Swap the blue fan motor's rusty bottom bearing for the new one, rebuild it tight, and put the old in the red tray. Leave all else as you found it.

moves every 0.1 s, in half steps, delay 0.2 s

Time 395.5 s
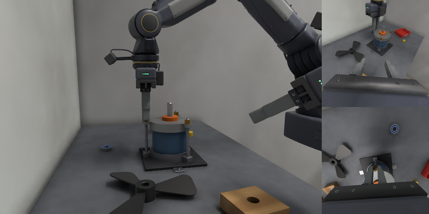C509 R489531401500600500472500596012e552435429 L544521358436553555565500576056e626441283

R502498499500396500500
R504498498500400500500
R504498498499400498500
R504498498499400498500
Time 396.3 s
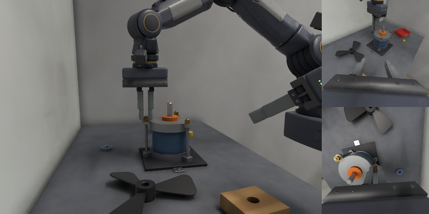C509 R489531401500600500403500475012e549439439 L544521358436553555565500576056e627441283

R504498498499398498500
R504498498500396500500
R504498498500406500500
R504498498500442500500
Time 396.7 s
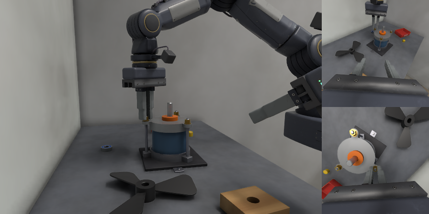C509 R489531401500600500448500415012e548441443 L544521358436553555565500576056e627440283

R504498500500480500500
hold
hold
R504498500500504500510
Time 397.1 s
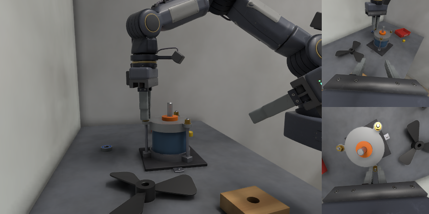C509 R489531401500600500482500402012e547442445 L544521358436553555565500576056e627440283

R504498500502510499509
R504498500502526499500
R504498500500548500500
R502498499500576500500
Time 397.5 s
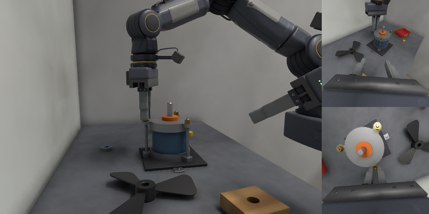C509 R489531400501600500477500403017e547442444 L544521358436553555565500576056e627440283

R502500499500598500500
R503498501500608500500
R503498501500610500500
R500498500500610500500
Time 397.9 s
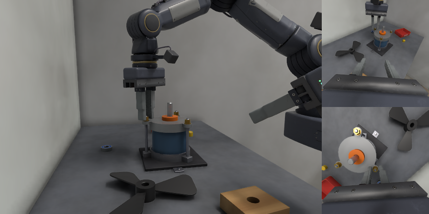C509 R489531400500600499425500434021e549439440 L544521358436553555565500576056e626441283

R503498501502610499500
R503498501502608499500
R502498499500610500500
R500498500500608500500
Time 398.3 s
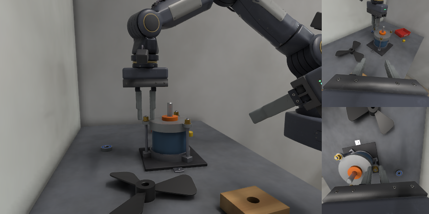C509 R489531400500600500401500512021e550437435 L544521358436553555565500576056e626441283

R503498501500610500500
R503500501500610500500
R503498501500608500500
R501498502500610500500
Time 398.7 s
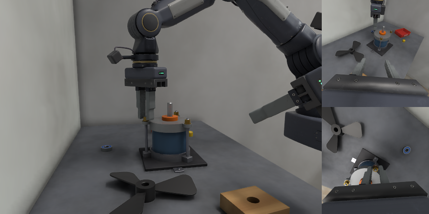C509 R489531400500600500442500581021e552435430 L544521358436553555565500576056e626441283

R502498499500612500500
R502498499500610500500
R503498501500612500500
R503498501500608500500
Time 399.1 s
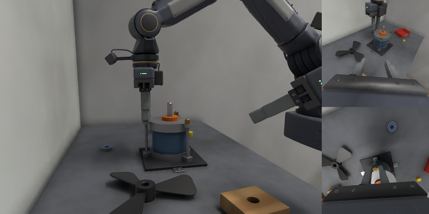C509 R489531400500600500522500598021e554434423 L544521358436553555565500576056e626441283

R503498501500608500500
R500498500500608500500
R500500500500608500500
R503500501500610500500
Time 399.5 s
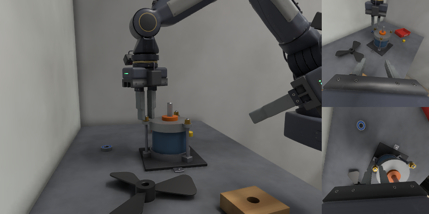C509 R489531400500600500587500549021e556433417 L544521358436553555565500576056e626441283

R503498501500612500500
R503498501500610500500
R503498501500604500500
R503498501500564500500
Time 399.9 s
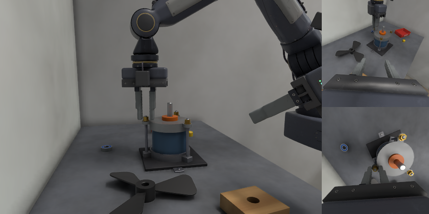C509 R489531400500600500595500469021e558434410 L544521358436553555565500576056e626440283

R503498501500522500500
R501500502
hold
R503498501501500502479
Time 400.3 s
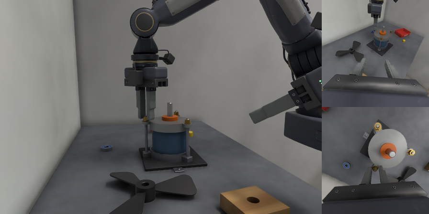C509 R490531400500600500576500435021e558435407 L544521358436553555565500576056e627441283

R503498501501498502500
R503498501500490500500
R500498500500474500500
R504498498499454498500
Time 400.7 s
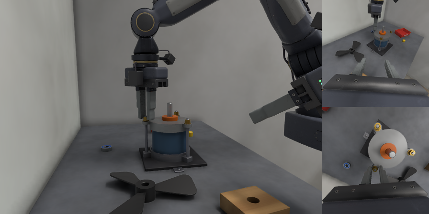C509 R490531400500600500577500436018e558435407 L544521357436553555565500576056e627441283

R504498498500426500500
R504498498500402500500
R504498498500392500500
R504498498500390500500
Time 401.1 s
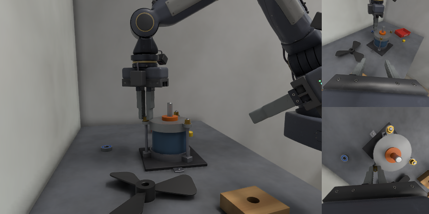C509 R489531401500600500597500475012e557434412 L544521358436553555565500576056e626441283

R504498498500388500500
R504498498499390498500
R504498498499390498500
R504498498499390498500
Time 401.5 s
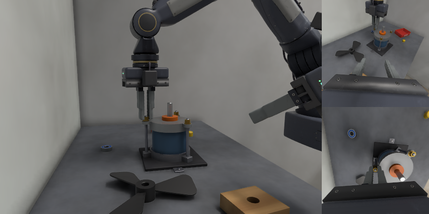C509 R489531401499600501583500555012e555433419 L544521358436553555565500576056e626441283

R504498498500390500500
R504498498500390500500
R504498498500390500500
R504498498499390498500
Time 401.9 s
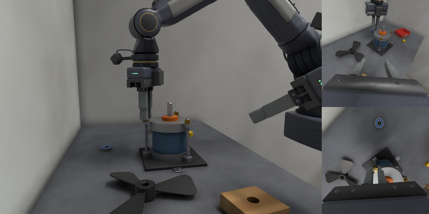C509 R489531401499600500515500599012e554434426 L544521358436553555565500576056e627441283

R504498500499388498500
R504498500500390500500
R504498500500388500500
R504498498500390500500
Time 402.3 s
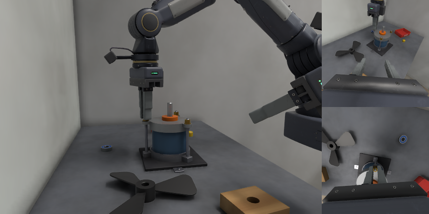C509 R489531400499600500436500577012e552435432 L544521358436553555565500576056e627441283

R504498498500390500500
R504498500500390500500
R504498500500390500500
R504498500500388500500
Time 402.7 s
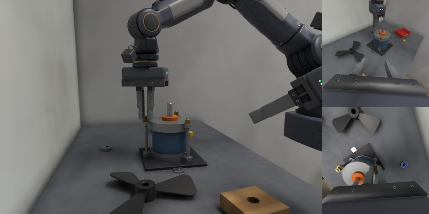C509 R489531400500600500400500505012e550437437 L544521358436553555565500576056e627440283

R504498500499390498500
R504498500501390497500
R504498500500390500500
R504498500500396500500
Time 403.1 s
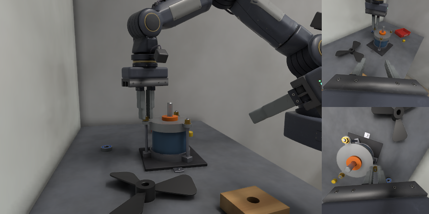C509 R489531400500600500429500429012e548440442 L544521358436553555565500576056e627440283

R504498500500438500500
hold
hold
hold
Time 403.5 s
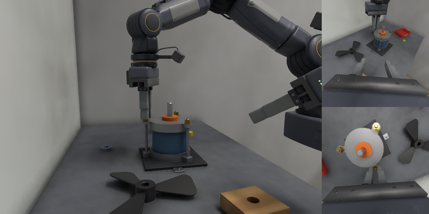C509 R489531400500600500482500402012e547442444 L544521358436553555565500576056e627440283

R504498498502504499510
R504498498502510499509
R504498498500526500500
R504498500500546500500
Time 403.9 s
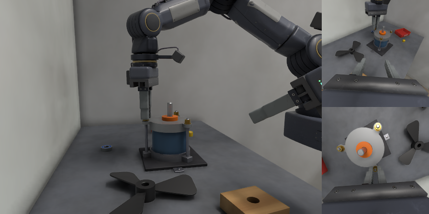C509 R489531400500600500479500402012e547442444 L544521358436553555565500576056e627440283

R501500502500576500500
R500500500500600500500
R502498499500610500500
R503496501500610500500
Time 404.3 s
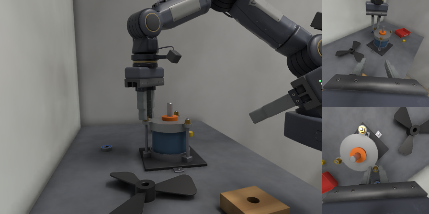C509 R489531400500600500432500426021e548440441 L544521358436553555565500576056e627441283

R503498501500612500500
R503498501500610500500
R502498499500612500500
R500498500500610500500
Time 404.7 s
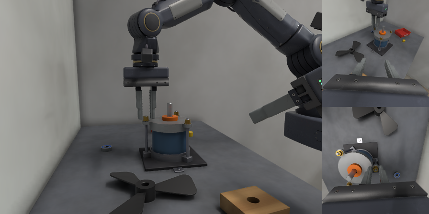C509 R490531400500600500400500501021e550437436 L544521358436553555565500576056e626441283

R501500502500612500500
R503500501500612500500
R502498499500610500500
R502498499500610500500e504498479
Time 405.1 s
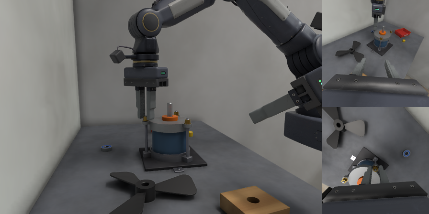C509 R489531400500600500434500575021e552435431 L544521358436553555565500576056e626441283

R503498501500610500500
R503498501500610500500
R503498501500612500500
R503498501500610500500
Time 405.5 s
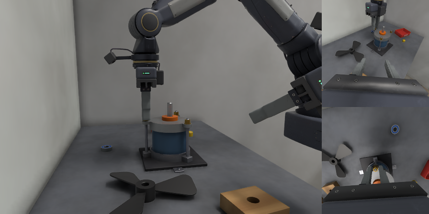C509 R489531400500600500512500599021e554434425 L544521358436553555565500576056e627441283

R503498501500608500500
R502498499500608500500
R502498499500610500500
R501498502500610500500
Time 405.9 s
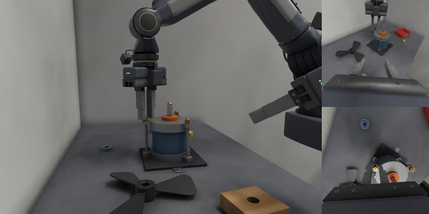C509 R489531400500600501581500558021e555433419 L544521358436553555565500576056e627441283

R501498502501612502500
R503500501501610502500
R503500501500610500500
R503498501500602500500
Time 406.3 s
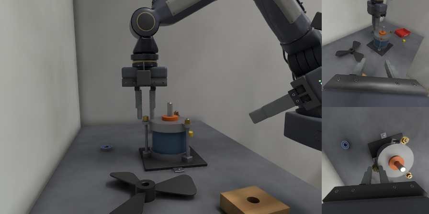C509 R489531400500600501598500478021e557434412 L544521358436553555565500576056e627441283

R502498499500564500500
R502498499500522500500
hold
hold
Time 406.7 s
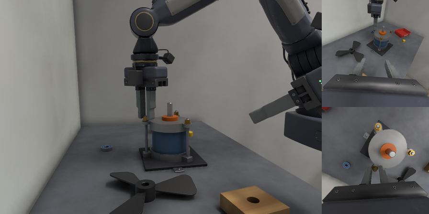C509 R489531400501600500576500435021e558435408 L544521357436553555565500576056e627441283

R501498502501496502479
R501498502499490503500
R503498501498474501500
R503500501500454500500
